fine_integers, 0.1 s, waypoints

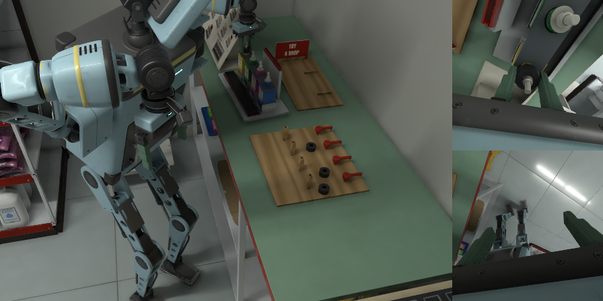R 356 -244 429, 0 0 -100, 0 -100 0, 110. L 7 673 152, 0 0 -100, -41 -91 0, 35. Base. Camera 888 -787 1091, -42 62 -67, 83 56 0
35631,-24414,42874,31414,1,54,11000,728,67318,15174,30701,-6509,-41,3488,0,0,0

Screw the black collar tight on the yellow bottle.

35594,-24430,42893,31415,0,9,11000,691,67277,15162,30592,-6618,7,2566,1,-16,-4
